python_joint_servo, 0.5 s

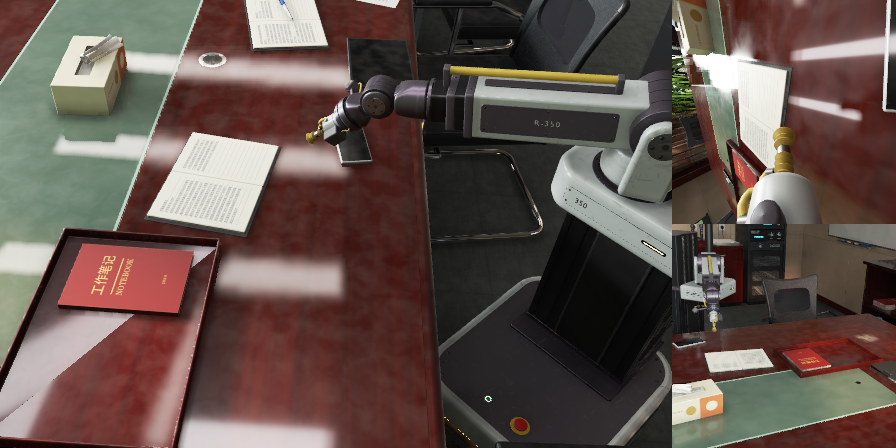R joints 58 81 14 14 1 -36 -114, 388 -543 89, 38 -60 -71, -68 33 -65, 40. Torso joints 564. Camera 1190 331 1000, -51 -50 -70, -74 68 6
arm.servo_j([1.016, 1.416, 0.014, 0.014, 0.010, -0.630, -1.998])
arm.gripper.move(0.040)
torso.move(0.564)

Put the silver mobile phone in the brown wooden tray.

arm.servo_j([1.193, 1.432, 0.009, 0.009, 0.004, -0.889, -2.155])
